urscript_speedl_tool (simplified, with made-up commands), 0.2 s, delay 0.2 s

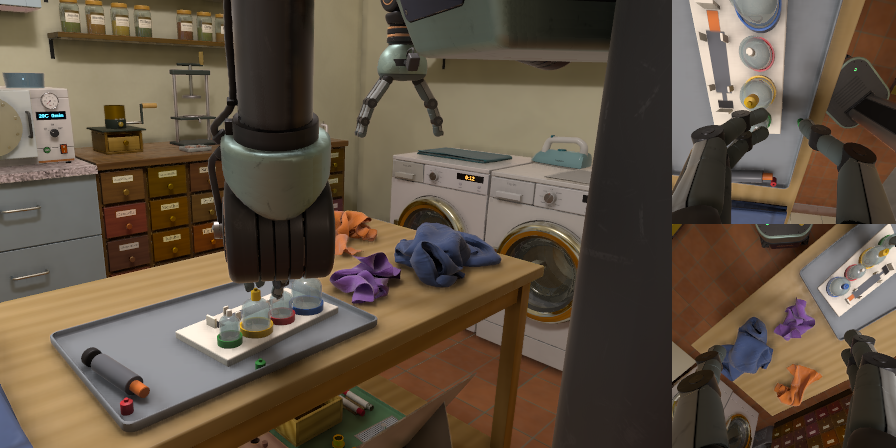R 120 89 988, 0 100 0, -99 0 -17, 126, tips 0 -75 146, 12 74 147, -12 74 147. L -104 310 763, 0 100 1, 77 1 -64, 34, tips 0 26 146, 12 -26 147, -12 -25 147. Base. Camera 429, 0 27 96, 100 -2 0

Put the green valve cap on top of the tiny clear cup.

right: speedl(in_tool([0.000, 0.000, 0.000, 0.00, 0.00, 0.00]), a=5)
right: rq_move(0)
right: set_thumb([0.000, 0.000, 0.000])
right: set_index([0.000, 0.000, 0.000])
right: set_middle([0.000, 0.000, 0.000])
left: speedl(in_tool([-0.043, 0.070, 0.046, 0.02, 0.02, 1.25]), a=5)
left: rq_move(208)
left: set_thumb([0.000, -0.005, -0.001])
left: set_index([0.000, 0.000, 0.000])
left: set_middle([0.000, 0.000, 0.000])
set_base([0.000, 0.000, 0.00])
